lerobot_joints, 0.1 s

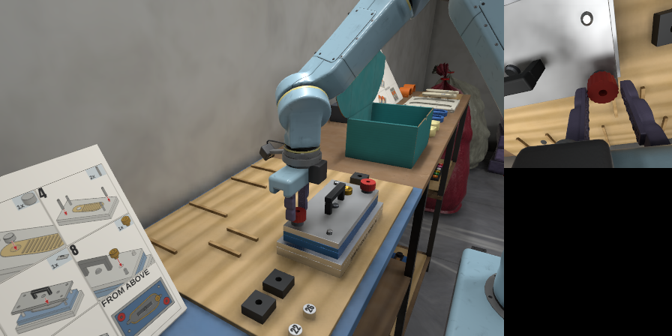R joints 36 34 61 124 -57 54 -140, 451 66 106, 0 0 -100, 4 100 0, 33. Torso joints 517. Camera 194 570 432, 54 -74 -40, -82 -57 -5
{"j1.pos": 36.3, "j2.pos": 34.2, "j3.pos": 60.5, "j4.pos": 124.3, "j5.pos": -56.9, "j6.pos": 53.8, "j7.pos": -140.0, "grip.pos": 46, "t1.pos": 517.1}

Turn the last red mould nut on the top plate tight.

{"j1.pos": 32.0, "j2.pos": 30.3, "j3.pos": 54.2, "j4.pos": 125.2, "j5.pos": -50.5, "j6.pos": 49.5, "j7.pos": -122.6, "grip.pos": 37, "t1.pos": 516.9}
